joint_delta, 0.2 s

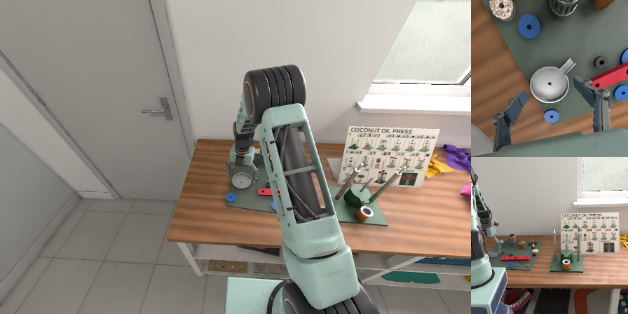R joints -19 48 -5 94 5 38 27, 545 140 53, 0 0 -100, -26 -97 0, 110. Torso joints 399. Base. Camera 1 139 737, 70 4 -71, 6 -100 0

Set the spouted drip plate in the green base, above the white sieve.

R501521502497501480499500 B500500500
